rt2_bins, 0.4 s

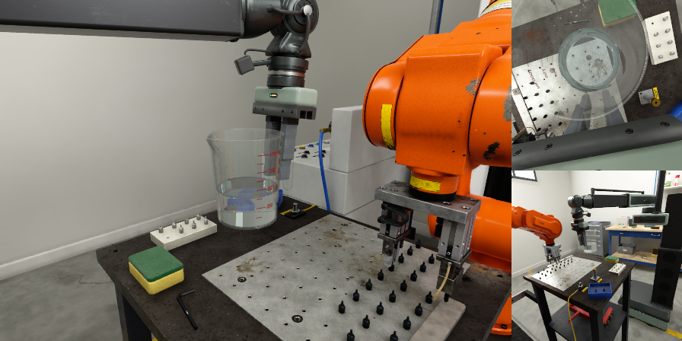R 303 747 182, 0 -12 -99, -100 7 0, 22. Camera 681 358 339, -71 64 -28, 67 74 -1

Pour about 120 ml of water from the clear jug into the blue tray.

0 128 128 101 131 128 128 255
